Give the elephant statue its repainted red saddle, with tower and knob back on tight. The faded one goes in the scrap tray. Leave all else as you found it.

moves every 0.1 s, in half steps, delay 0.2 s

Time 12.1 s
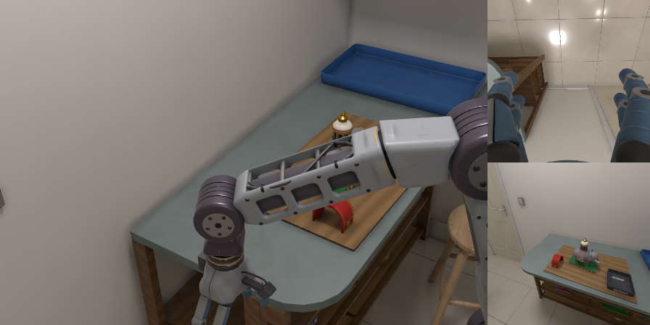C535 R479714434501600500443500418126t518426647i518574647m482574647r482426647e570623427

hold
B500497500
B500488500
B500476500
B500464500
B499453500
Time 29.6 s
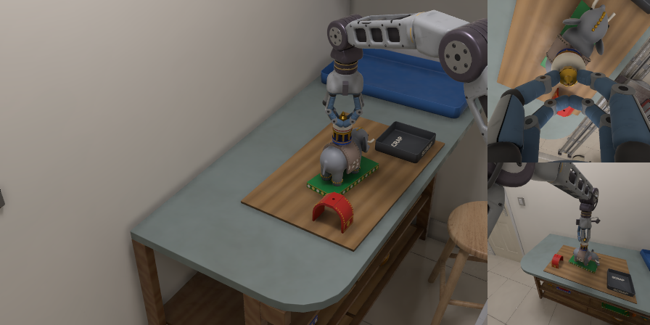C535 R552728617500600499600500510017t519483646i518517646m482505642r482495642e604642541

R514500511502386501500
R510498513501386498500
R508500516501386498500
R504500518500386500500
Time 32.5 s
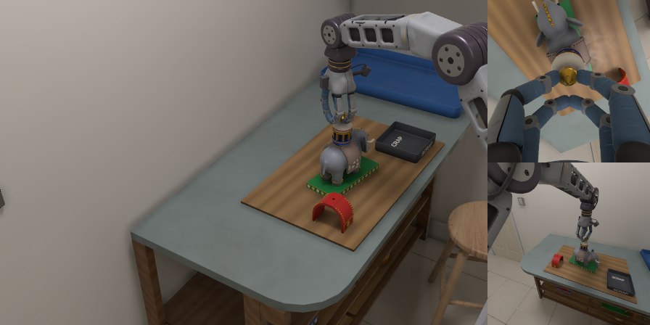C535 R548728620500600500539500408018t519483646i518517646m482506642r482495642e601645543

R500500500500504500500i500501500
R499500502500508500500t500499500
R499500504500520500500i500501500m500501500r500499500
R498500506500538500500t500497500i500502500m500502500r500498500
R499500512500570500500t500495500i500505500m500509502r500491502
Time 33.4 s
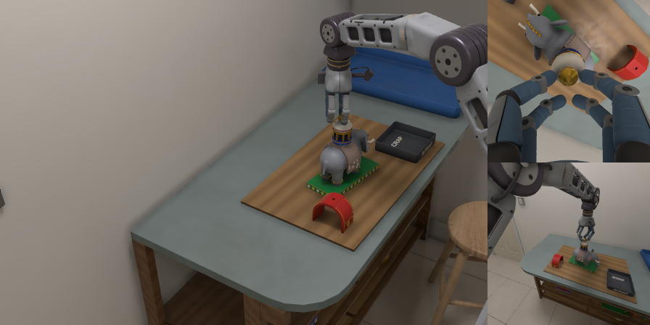C535 R548728623500600500478500402030t519476647i518523647m482516645r482484645e600647545

R513500512500614500500m500503501
R514500508500614500500
R515500506500614500500
R518500503500614500500
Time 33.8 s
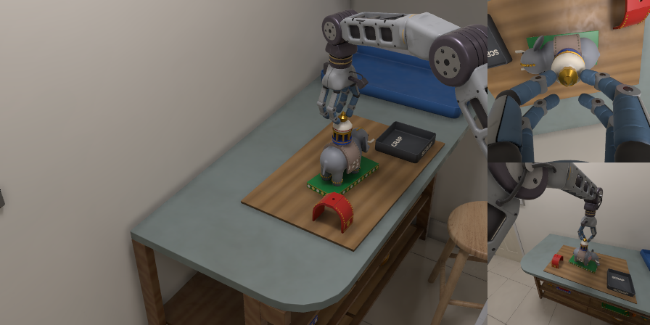C535 R550728626500600500413500452029t519477647i518523647m482522647r482478646e601648547

R518500499500614500500
R516502495499614502500
R516500492500614500500
R513500490500614500500
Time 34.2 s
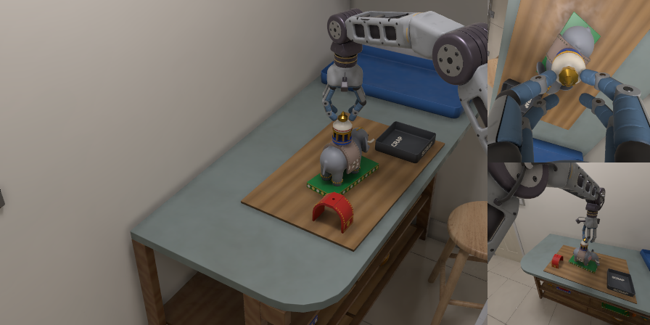C535 R553728626500600500406500533029t519477647i518523647m482522647r482478646e603646546

R510498487500614500500
R509500484500614500500
R505500484500614500500
R499500482502614501500
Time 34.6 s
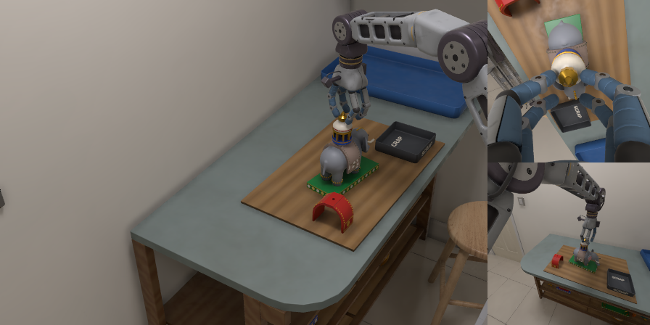C535 R556728624501600500462500592029t519477647i518523647m482522647r482478646e604644544

R496500482500614500500
R495500484499614502500
R491500486499614502500
R487498488500614500500
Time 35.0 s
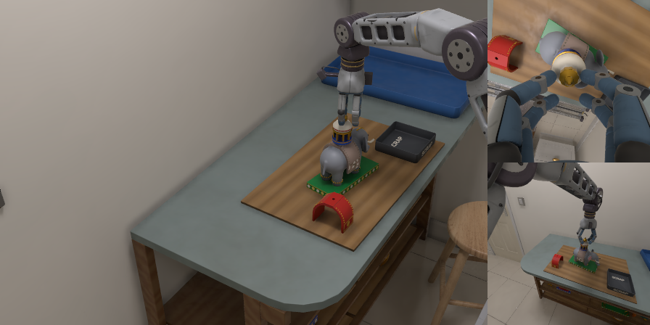C535 R556728620501600500543500590029t519477647i518523647m482522647r482478646e605642541

R484500491500614500500
R484500495500614500500
R484500498500614500500
R482500501500614500500
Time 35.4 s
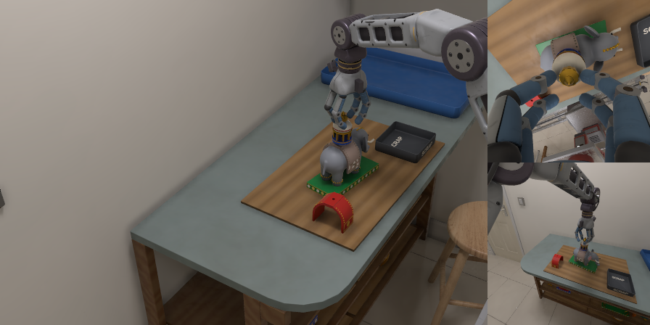C535 R553728617500600500596500528029t519477647i518523647m482522647r482478646e604642540

R485500504500610500500
R488502506500592500500
R492500507500566500500
R495500504500536500500
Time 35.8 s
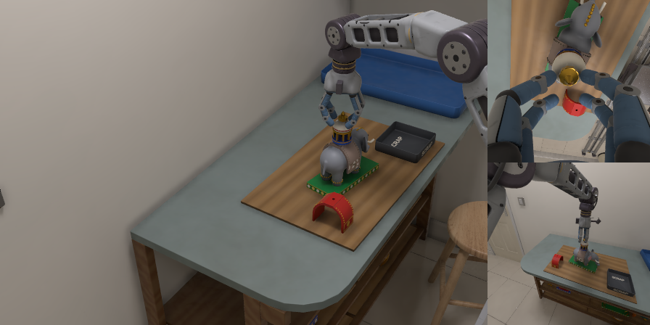C535 R550728618500600500586500450029t519477647i518523647m482522647r482478646e602644542

hold
hold
hold
Rt500504500i500496500m500496500r500503500
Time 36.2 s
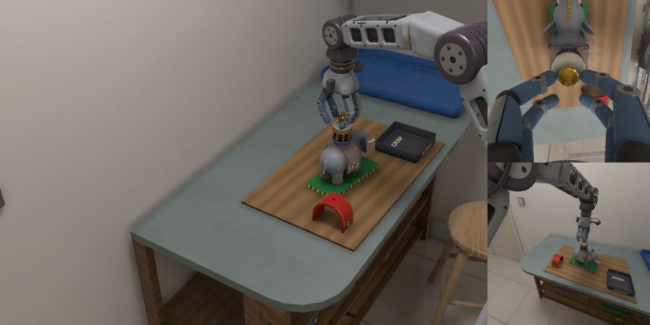C535 R549728619500600500573500431029t519477647i518523647m482522647r482478646e601644542

Rt500505500i500495500m500494500r500504500
Rt500505500i500495500r500504500
Rt500505500i500495500m500494500r500504500
Rt500500499i500499500r500504501
Rr500504501
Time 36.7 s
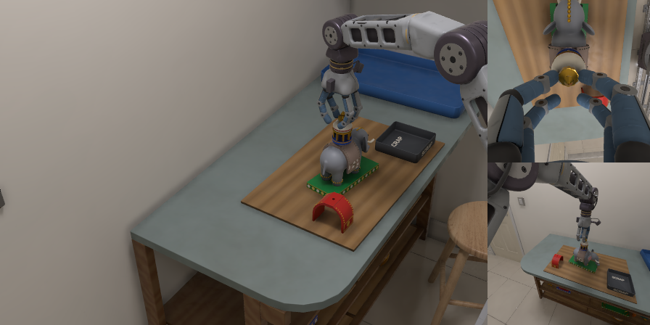C535 R549728619500600500573500431022t519481647i518519647m482517647r482481646e601644542

Rt500508497i500488496m500490496r500509497
Rt500516494i500478491m500481491r500518491
Rt500521492i500471486m500475487r500524487
Rm500482490r500517490
